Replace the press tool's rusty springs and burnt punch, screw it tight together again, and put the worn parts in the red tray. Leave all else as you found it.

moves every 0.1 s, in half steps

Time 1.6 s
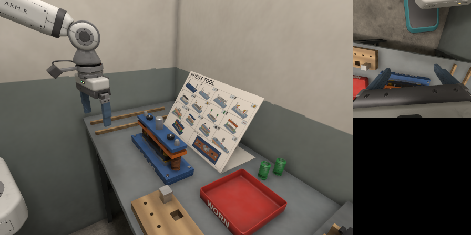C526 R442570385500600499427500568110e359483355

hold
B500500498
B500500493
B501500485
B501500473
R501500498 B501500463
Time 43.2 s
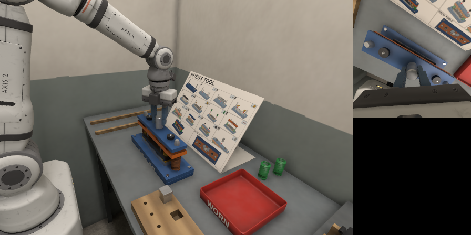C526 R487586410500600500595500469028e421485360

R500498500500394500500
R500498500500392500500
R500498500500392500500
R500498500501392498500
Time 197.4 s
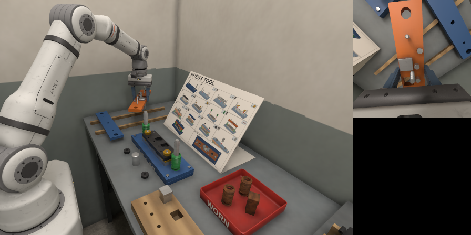C526 R461593488500600499400500504058e427506406

R565438456500486500500
R566450447501486498500
R566456442501486498500
R562464436500486500500
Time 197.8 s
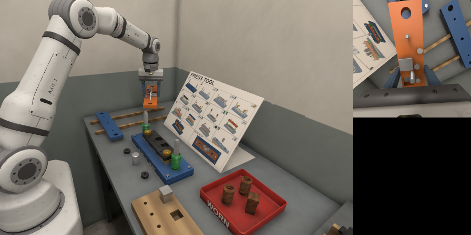C526 R475585477500600500400500493058e432502399

R558468431500484500500
R552474426500484500500
R547476420500486500500
R539480417500486497500
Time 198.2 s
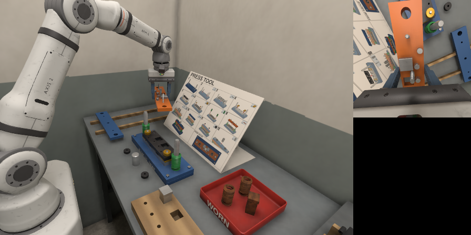C526 R487582462499600500402499481058e434498390

R531482414500486497500
R521484408498486499500
R515484406500486500500
R506486408500486500500
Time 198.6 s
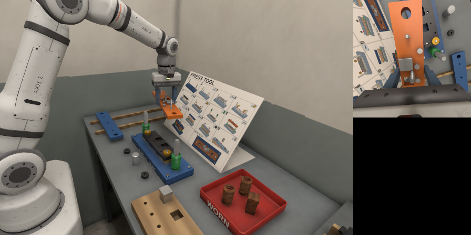C526 R492581443500600500405500470058e433492379

R499486407498486499500
R492486407498486499500
R486488408498486499500
R481490411500486500500
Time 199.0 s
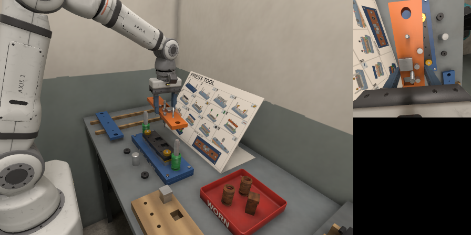C526 R491581424500600500409500459058e427488367

R479492420500484500500
R482494437498484499500
R487496458498486499500
R491496481
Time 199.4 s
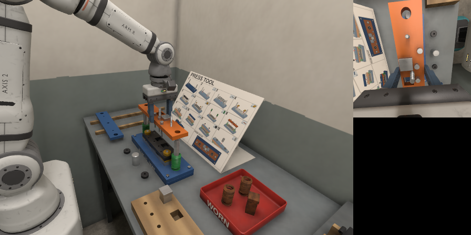C526 R488583410500600500414500448058e421485360

R498494493
hold
hold
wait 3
R497486500
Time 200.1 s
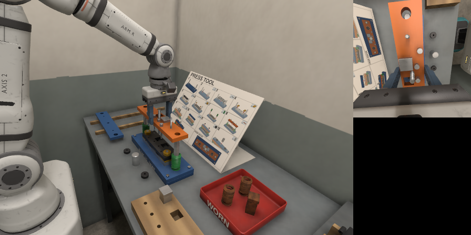C526 R488584410500600500415500448058e421485360

hold
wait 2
R500490497
R498494496
R497498498
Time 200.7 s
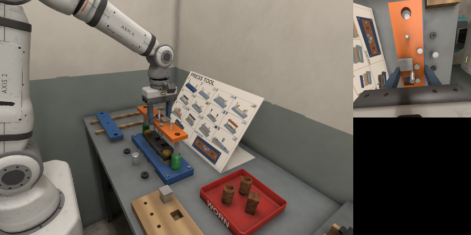C526 R488584409500600500415500448058e421485360

R498498499
R498500499
R498500499
hold
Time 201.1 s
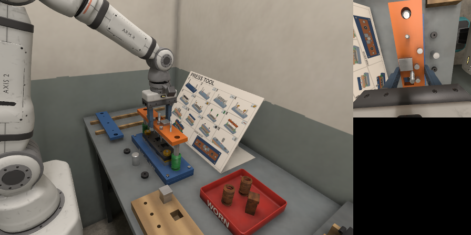C526 R488587409500600500415500448058e422485361

hold
hold
R498496499
R498506499
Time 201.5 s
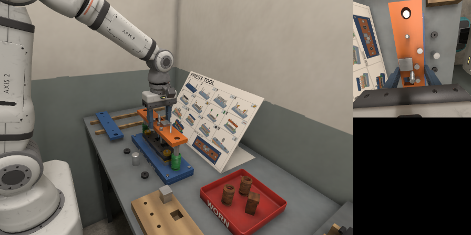C526 R488588410500600500415500448058e422485361

R498512499
R498508499
R498506499
R498506499
